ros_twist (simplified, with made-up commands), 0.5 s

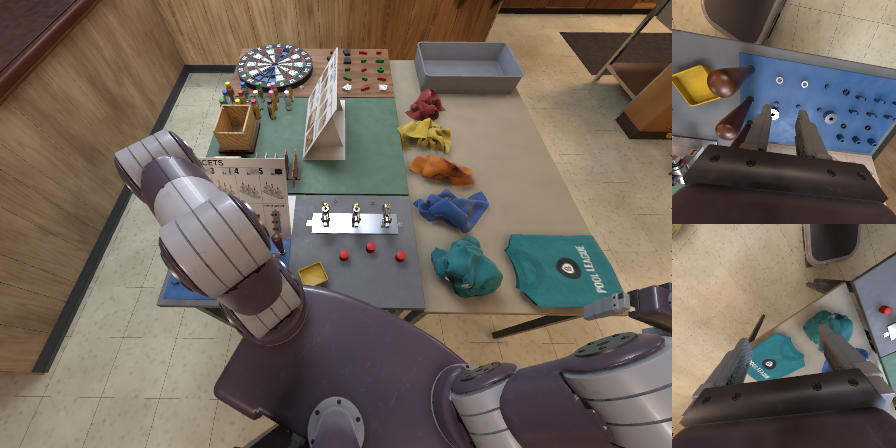R 322 -433 360, 0 0 -100, 0 100 0, 94. L 155 402 136, 1 -1 -100, -38 92 -1, 35. Base. Head 25 60. Camera 1 28 920, 45 21 -87, 42 -91 0

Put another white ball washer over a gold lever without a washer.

right_twist: {linear: {x: 0.000, y: 0.001, z: 0.000}, angular: {x: 0.00, y: 0.00, z: 0.00}}
right_gripper: {position: 0.094}
left_twist: {linear: {x: -0.058, y: 0.048, z: -0.129}, angular: {x: 0.01, y: 0.01, z: 0.04}}
left_gripper: {position: 0.035}
cmd_vel: {linear: {x: 0.000, y: 0.000}, angular: {z: 0.000}}
head: {pan: 0.00, tilt: 0.00}
